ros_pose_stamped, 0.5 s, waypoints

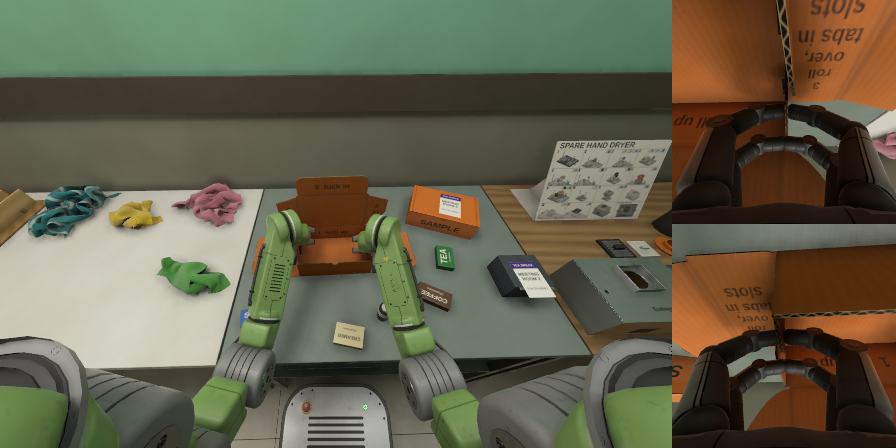R 556 -109 49, 46 1 -89, -3 100 0, 0, tips 18 -8 129, 18 7 129, -18 6 129, -18 -5 128. L 586 123 59, 53 0 -85, 1 100 0, 0, tips 19 9 132, 18 -5 133, -18 -5 127, -18 6 127. Base. Head 0 50. Camera 105 0 697, 65 0 -76, 0 -100 0
right_pose: {position: {x: 0.5563, y: -0.1091, z: 0.0491}, orientation: {x: -0.015, y: 0.971, z: 0.002, w: 0.239}}
right_gripper: {position: 0.0000}
right_thumb: {thumb_x: 0.0183, thumb_y: -0.0078, thumb_z: 0.1293}
right_index: {index_x: 0.0184, index_y: 0.0067, index_z: 0.1295}
right_middle: {middle_x: -0.0184, middle_y: 0.0055, middle_z: 0.1291}
right_ring: {ring_x: -0.0184, ring_y: -0.0052, ring_z: 0.1285}
left_pose: {position: {x: 0.5861, y: 0.1233, z: 0.0592}, orientation: {x: 0.006, y: 0.961, z: 0.000, w: 0.275}}
left_gripper: {position: 0.0000}
left_thumb: {thumb_x: 0.0185, thumb_y: 0.0088, thumb_z: 0.1324}
left_index: {index_x: 0.0184, index_y: -0.0047, index_z: 0.1327}
left_middle: {middle_x: -0.0184, middle_y: -0.0050, middle_z: 0.1272}
left_ring: {ring_x: -0.0184, ring_y: 0.0058, ring_z: 0.1275}
base: {forward: 0.0000, left: 0.0000, turn_left: 0.000}
head: {pan: 0.000, tilt: 0.868}

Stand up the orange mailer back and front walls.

right_pose: {position: {x: 0.5566, y: -0.1090, z: 0.0385}, orientation: {x: -0.014, y: 0.973, z: 0.003, w: 0.232}}
right_thumb: {thumb_x: 0.0183, thumb_y: -0.0022, thumb_z: 0.1257}
right_index: {index_x: 0.0184, index_y: -0.0034, index_z: 0.1237}
right_middle: {middle_x: -0.0184, middle_y: -0.0054, middle_z: 0.1229}
right_ring: {ring_x: -0.0184, ring_y: 0.0043, ring_z: 0.1239}
left_pose: {position: {x: 0.5670, y: 0.1334, z: 0.0997}, orientation: {x: -0.007, y: 0.967, z: -0.001, w: 0.253}}
left_gripper: {position: 0.0048}
left_thumb: {thumb_x: 0.0185, thumb_y: 0.0124, thumb_z: 0.1319}
left_index: {index_x: 0.0184, index_y: -0.0086, index_z: 0.1325}
left_middle: {middle_x: -0.0184, middle_y: -0.0078, middle_z: 0.1276}
left_ring: {ring_x: -0.0184, ring_y: 0.0093, ring_z: 0.1281}
base: {forward: 0.0001, left: 0.0000, turn_left: 0.000}
head: {pan: 0.001, tilt: 0.867}
